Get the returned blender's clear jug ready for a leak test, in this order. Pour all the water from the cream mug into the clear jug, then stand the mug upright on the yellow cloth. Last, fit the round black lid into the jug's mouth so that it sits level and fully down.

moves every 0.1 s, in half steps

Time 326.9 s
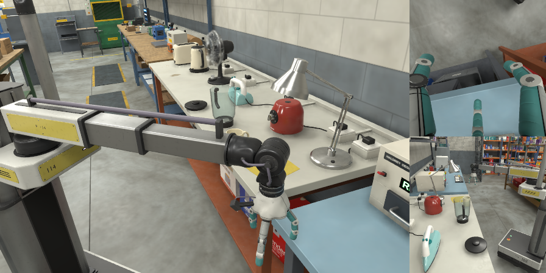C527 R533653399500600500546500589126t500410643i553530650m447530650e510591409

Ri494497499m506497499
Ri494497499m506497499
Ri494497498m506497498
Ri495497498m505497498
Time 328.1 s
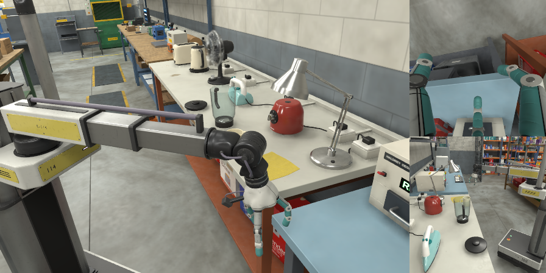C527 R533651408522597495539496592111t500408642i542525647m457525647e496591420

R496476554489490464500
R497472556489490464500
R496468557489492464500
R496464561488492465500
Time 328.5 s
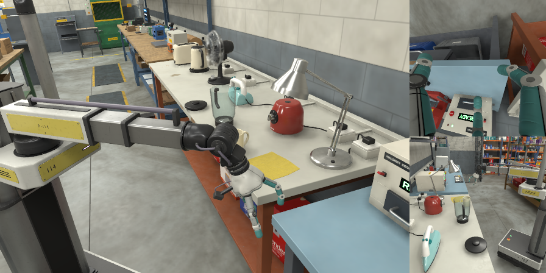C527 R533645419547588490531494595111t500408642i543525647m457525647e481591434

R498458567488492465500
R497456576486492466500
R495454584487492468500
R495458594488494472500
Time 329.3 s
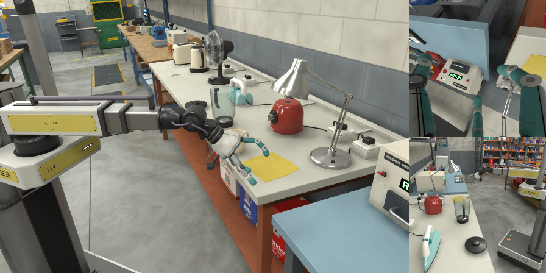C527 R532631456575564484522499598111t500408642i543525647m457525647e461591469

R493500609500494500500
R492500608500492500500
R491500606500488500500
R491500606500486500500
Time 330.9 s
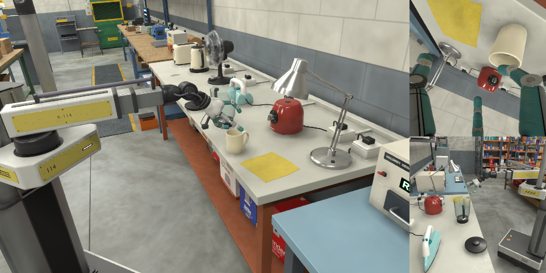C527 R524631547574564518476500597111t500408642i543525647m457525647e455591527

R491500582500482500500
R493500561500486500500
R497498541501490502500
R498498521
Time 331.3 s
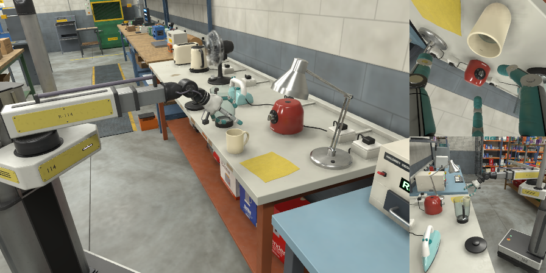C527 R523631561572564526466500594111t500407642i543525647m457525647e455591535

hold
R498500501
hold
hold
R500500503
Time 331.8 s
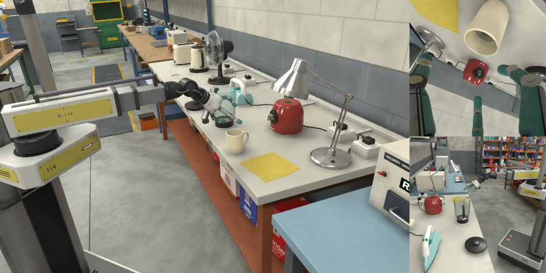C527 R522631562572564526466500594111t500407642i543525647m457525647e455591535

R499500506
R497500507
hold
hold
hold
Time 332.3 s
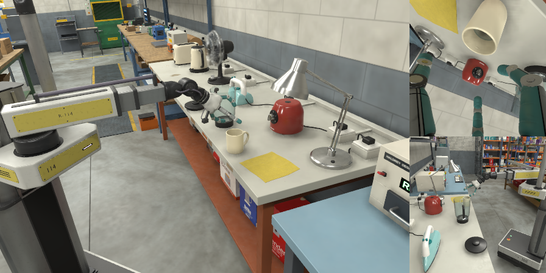C527 R522631563572565526466500594111t500407642i543525647m457525647e455591536

R500504500
R500514500e500516500
R500530500e500530500
R500544500e502540499
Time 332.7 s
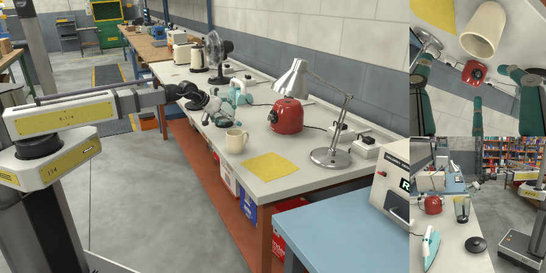C527 R522635563572564526466500594111t500407642i543525647m457525647e455594536

R500556500e504546499
R500560500e506546501
R500554500e504546499
R500552500e502546499
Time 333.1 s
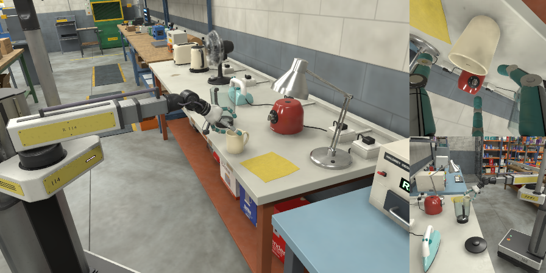C527 R522646563571566526466500594111t500407642i543525647m457525647e456604536

R500552500e502546499
R500554500e502546499
R500552500e502546499
R500550500e499546498
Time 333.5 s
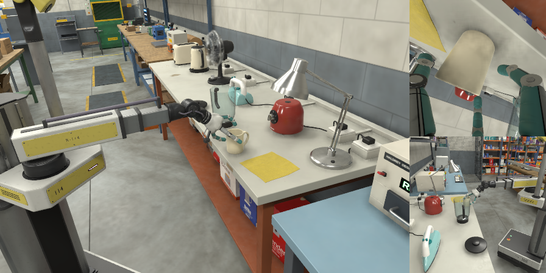C527 R522656563571566526466500594111t500407642i543525647m457525647e456614536

R500546500e499546498
R499536498e495542496
R499520498e496526498
hold
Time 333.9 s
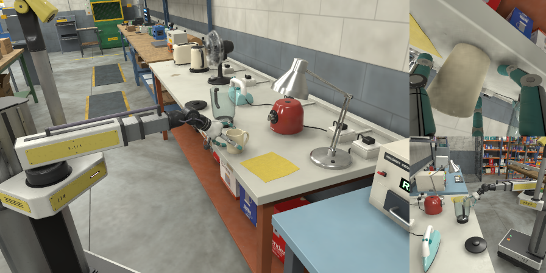C527 R522662563572564526466500594111t500407642i543525647m457525647e455622536

hold
hold
hold
Rt500512504i490494500m510494500
Rt500514505i491495502m509495502
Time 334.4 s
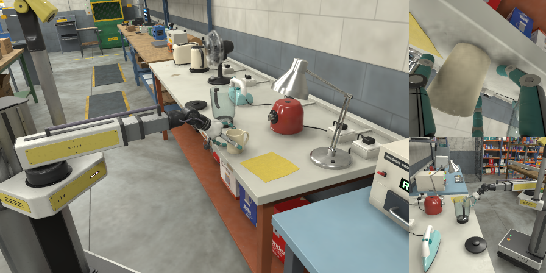C527 R522662563572564526466500594101t500414644i538522647m462522647e455622536

Rt500514504i493496503m507496503
R500500500t500513503i492495503m508495503
Rt500512501i490494501m510494501
Rt500513501i488493500m512493500
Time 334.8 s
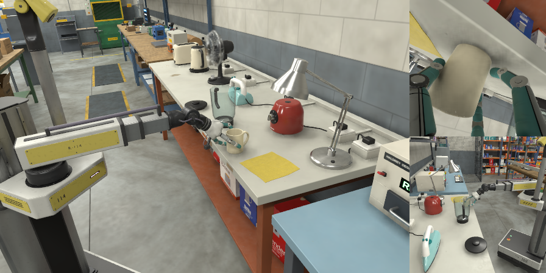C527 R522662563572564526466500594075t500428647i528516650m472516650e455622536

Rt500515500i487493498m513493498
Rt500518499i487492497m513492497
Rt500522499i488491497m513491497
Rt500527498i489490497m511490497
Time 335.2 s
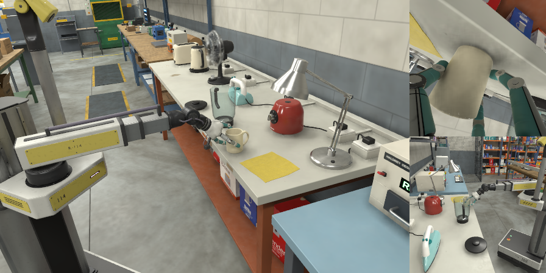C527 R522662563572565526466500594069t500435645i525518651m475518651e455622536

Rt500533497i490489497
Rt500534497i491488497m510488497
Rt500532497i492487497m509487497
R500494500
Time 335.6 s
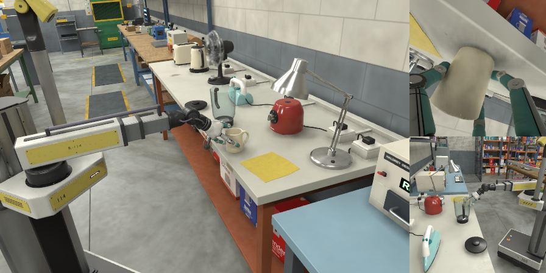C527 R522662563572565526466500594069t500438645i524521651m474521651e455622536

R500486500e499488498
R500474500e499476498
R499462498e497466500
R497452500e496458498
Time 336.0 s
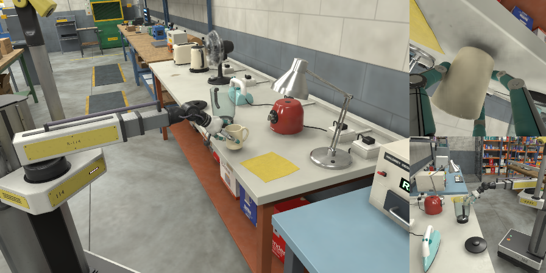C527 R522656563572565526466500594069t500439645i525522651m475522651e455618536

R497444500e494454499
R500438500e493454497
R500440500e493454497
R499442498498500501500e496454498
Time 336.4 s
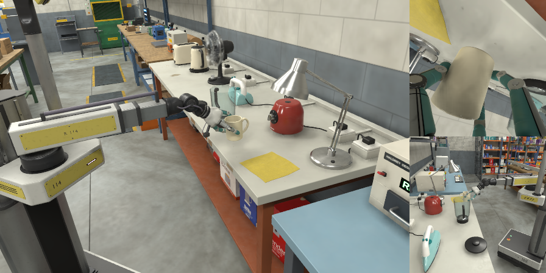C527 R522645563573563527466500594069t500439645i525522651m475522651e455608536

R497446500e496454498
R499444498e497454500
R500444500e499454498
R499446498e499454498
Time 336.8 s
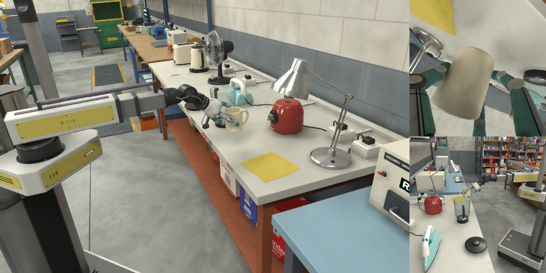C527 R522635563573562527466500594069t500439645i525522651m475522651e454598536

R497446500e499454498
R497446500e499454498
R500446500e500454500
R500444500e499454498
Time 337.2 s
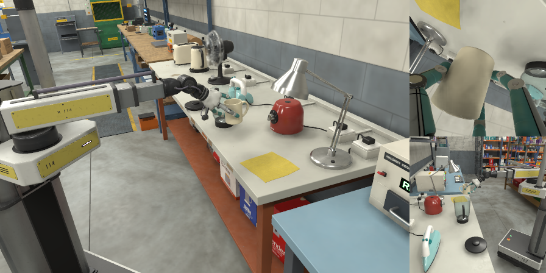C527 R522625563573563527466500594069t500439645i525522651m475522651e454588536

R499446498e499454498
R497446500e499454498
R499446498e499454498
R500446500e499454498
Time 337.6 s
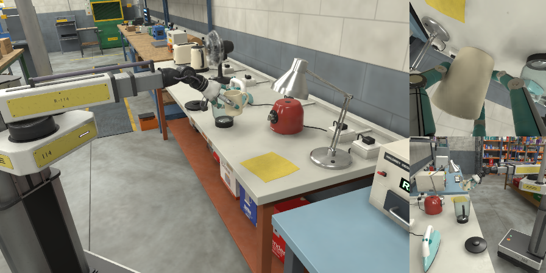C527 R522615563573563527466500594069t500439645i525522651m475522651e454578536

R499446498e499454498
R497446500e497454500
R497448500e500454500
R500456500e503454500
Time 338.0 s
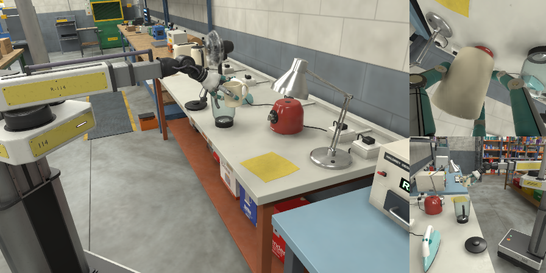C527 R522605563573563527466500594069t500439645i525522651m475522651e454568536

R500466500e506462501
R500478500e503478500
hold
hold
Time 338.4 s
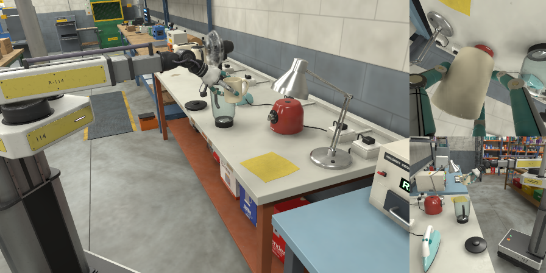C527 R522602563572564526466500594069t500439645i525522651m475522651e455562536

hold
R496498512
R494498526
R492498545
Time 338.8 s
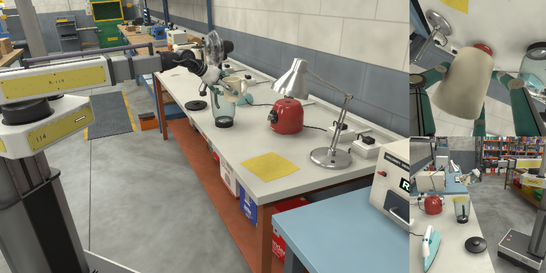C527 R522602566572564526466500594069t500439645i525522651m475522651e455562538

R491498557
R490498573
R487498587
R487500597
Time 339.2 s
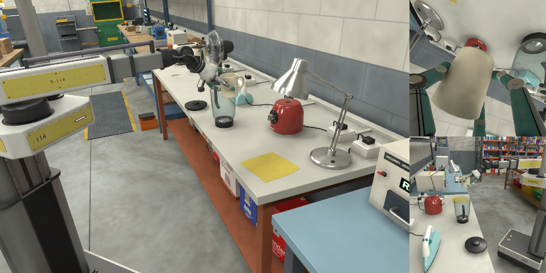C527 R520602583572564526466500594069t500439645i525522651m475522651e454562551

R486500602
R489498603500498500500
R489498603
R489498603
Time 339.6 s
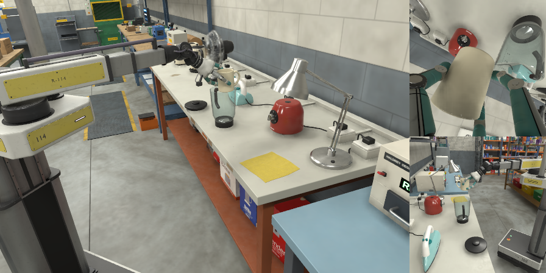C527 R517602604572564527465500594069t500439645i525522651m475522651e454562570

R489498603
R492498603500500500500
R493498602503502500500
R494498604507504503500
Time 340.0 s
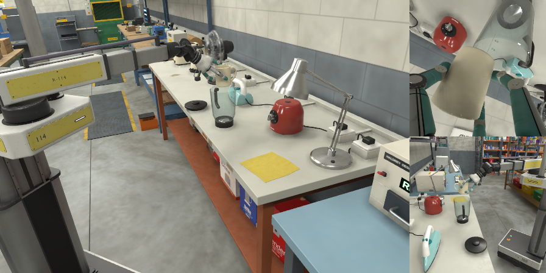C527 R516602626572564526467499594069t500439645i525522651m475522651e454562590

R494498604509508503500
R496498603516514506500
R496498603522520507500
R498498594526522509500
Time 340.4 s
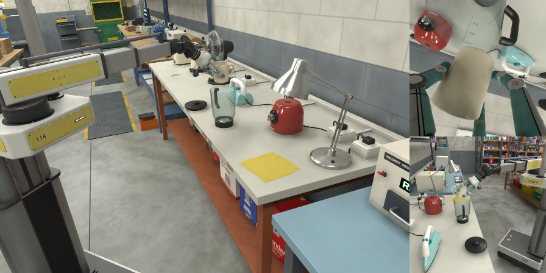C527 R515602648572564526478485596069t500439645i525522651m475522651e455562610

R500498580528524509500
R504498551532528512500
R506498525536532514500
R507498507540536516500
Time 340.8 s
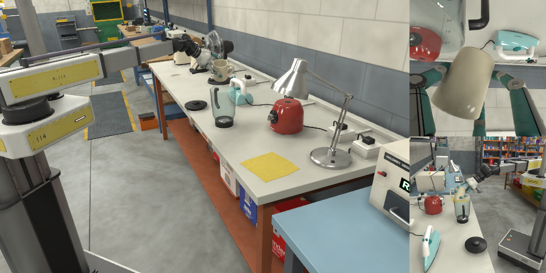C527 R516602658572564527501461592069t500439645i525522651m475522651e456562621

R512498499543540516500
R517498500549544517500
R522496500551546518500
R524496496553546517500
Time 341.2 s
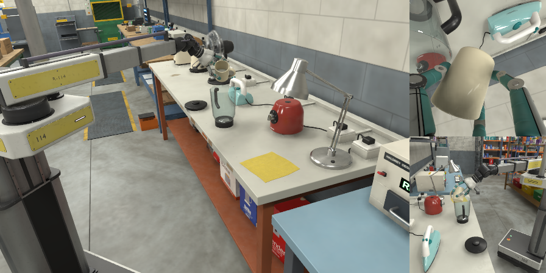C527 R520602658572564527533434567069t500439645i525522651m475522651e459562622

R525494490553546517500
R526492484555546516500
R525490480556546514500
R523486474556546514500
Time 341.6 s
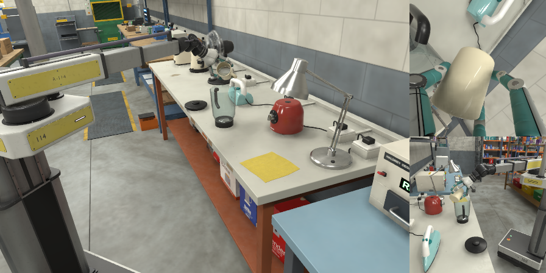C527 R526600655574562527557421522069t500439645i525521651m475522651e464562620

R521484471557544512500
R517482469556542510500
R512482465552538508500
R508480465548532506500
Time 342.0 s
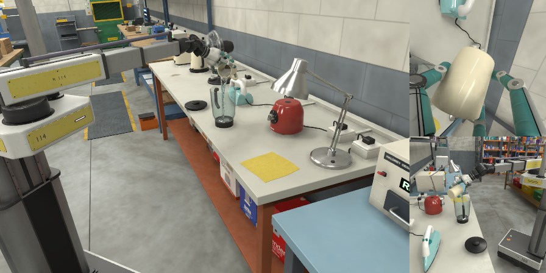C527 R529597649578556528562426475069t500439645i524522651m475522651e465562613

R503480466545530505500
R503480469542526505500
R502482472539524504500
R499482474537520504500
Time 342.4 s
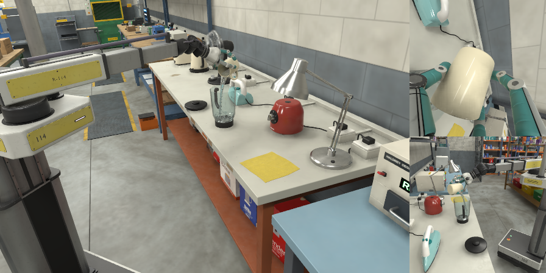C527 R530593642581550530557441443069t500439645i524522651m474522651e463562606

R497482475534518503500
R495484479530516501500
R496486483524512500500
R498488490517508500500
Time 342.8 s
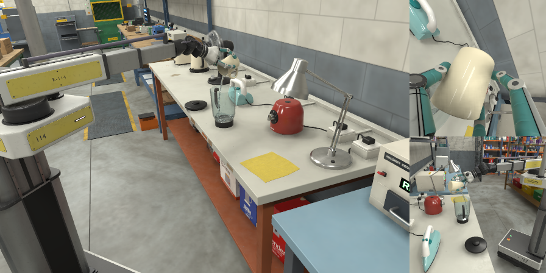C527 R530590639584545531551454427069t500439645i524522651m474522651e461562602

R499492491513506501500
hold
hold
hold
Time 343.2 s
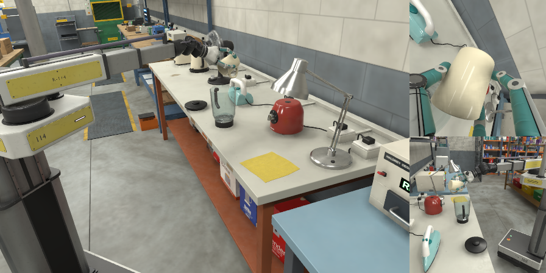C527 R530589638584544531550458424069t500439645i524522651m474522651e460562601

hold
hold
hold
hold
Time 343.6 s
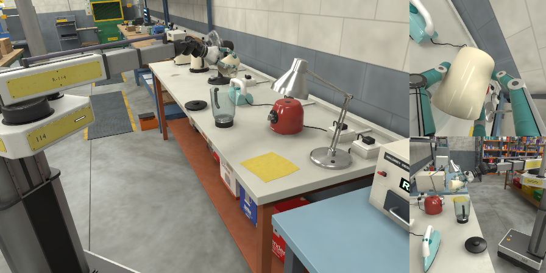C527 R530589638584544531550458425069t500439645i524522651m474522651e460562601

hold
hold
hold
hold
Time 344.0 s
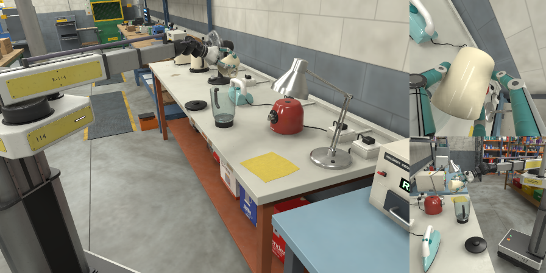C527 R530589638584544531550458425069t500439645i524522651m474522651e460562601

hold
hold
hold
R501502504493496500500
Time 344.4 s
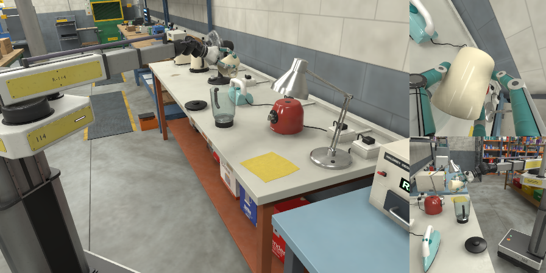C527 R530589638584544531550457425069t500439645i524522651m474522651e460562601

R501508512484492499500
R501514519473486499500
R502518523464482498500
R501520529456476496500
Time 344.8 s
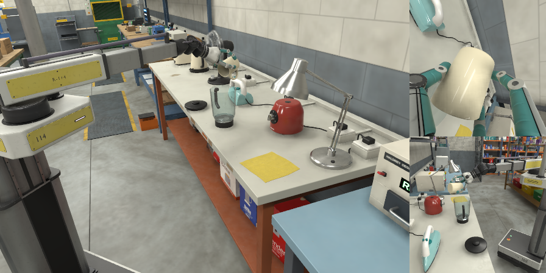C527 R530593642582550530557442442069t500439645i524522651m474522651e462562605

R498522536448470495500
R496522539445466494500
R493522539445464494500
R490514524447464491500
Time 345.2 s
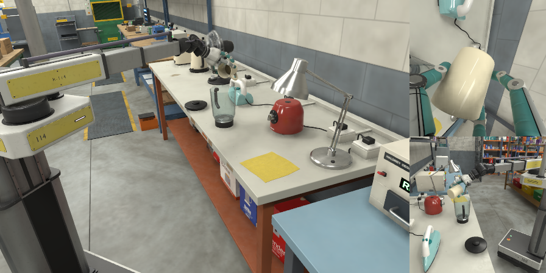C527 R529598650577557528563424483069t500439645i524522651m474522651e465562613

R487506506449462487500
R487502478450462484500
R489500449450464484500
R489498418450464481500
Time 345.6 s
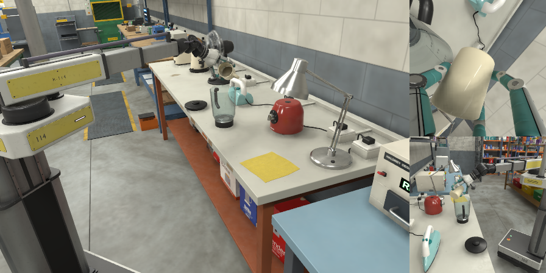C527 R527598644576559527552419528069t500439645i524522651m474522651e463562610

R490496395450466481500
R491498379453470484500
R494498375456472486500
R495498374459476487500
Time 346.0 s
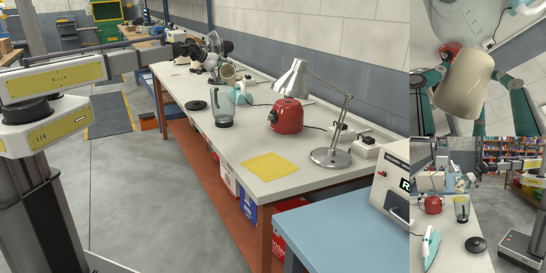C527 R525598619578558525533429563069t500439645i524522651m474522651e460562590

R495498374462478487500
R495498374466480490500
R497498373469482490500
R497496373469484490500
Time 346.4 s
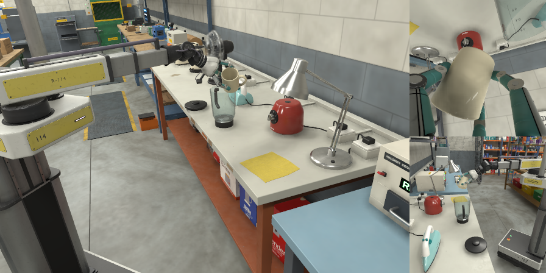C527 R525598593579558522518445581069t500439645i524522651m474522651e457562567

R495496374469484490500
R495498374470486492500
R497498373470486492500
R498496375470486492500
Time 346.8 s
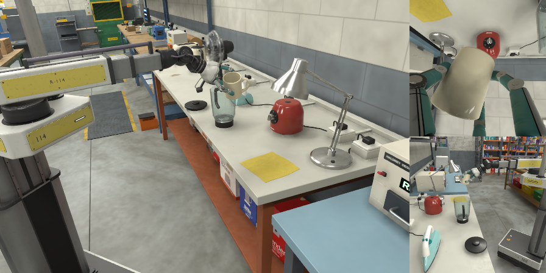C527 R524597566580557519505463593069t500439645i524522651m474522651e453562546

R496496376473486492500
R495496374473488492500
R498496375473488492500
R497496380473488492500
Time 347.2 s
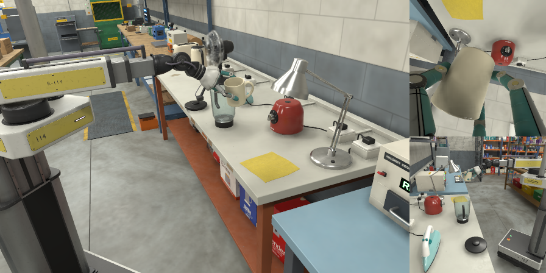C527 R524597540581556515494481598069t500439645i524522651m474522651e451562525

R498496389474490494500
R498496406479492495500
R497496426482494495500
R498498448488496496500
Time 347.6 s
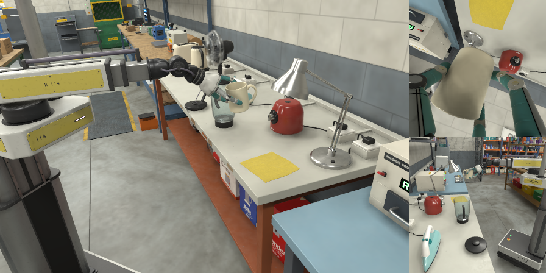C527 R524596522583555512488496599069t500439645i524522651m474522651e449562510

R497498468492498499500
R499498484
hold
hold
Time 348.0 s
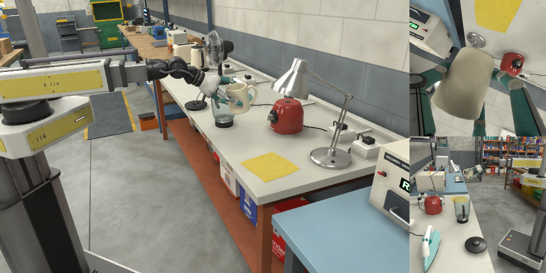C527 R524596519583555512487498599069t500439645i524522651m474522651e448562506

hold
R500502500
R500508500e500510500
R500518500499500498500e498522501
